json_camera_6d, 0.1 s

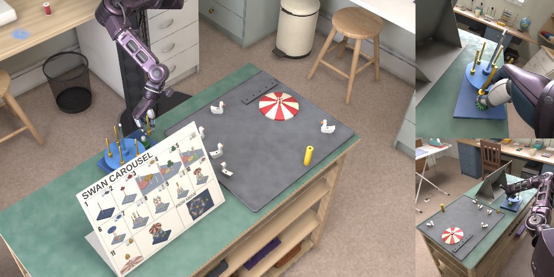R -204 -27 1772, 21 85 48, -85 40 -33, 4, tips 12 27 105, 14 49 106, 6 38 54, -8 36 48, -18 35 44. Base. Camera 2197, 0 -68 -74
{"arm": {"position": [-0.204, -0.027, 1.772], "rotation": [0.476, 0.343, -0.810, -0.854, 0.400, -0.332], "gripper": 0.004, "thumb": [0.012, 0.027, 0.105], "index": [0.014, 0.049, 0.106], "middle": [0.006, 0.038, 0.054], "ring": [-0.008, 0.036, 0.048], "little": [-0.018, 0.035, 0.044]}, "base": [0.000, 0.000, 0.000]}

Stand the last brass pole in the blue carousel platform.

{"arm": {"position": [-0.244, -0.010, 1.761], "rotation": [0.411, 0.369, -0.833, -0.892, 0.350, -0.285], "gripper": 0.000, "thumb": [0.014, 0.037, 0.102], "index": [0.015, 0.039, 0.103], "middle": [0.006, 0.038, 0.054], "ring": [-0.008, 0.036, 0.048], "little": [-0.018, 0.034, 0.045]}, "base": [0.000, 0.000, 0.000]}
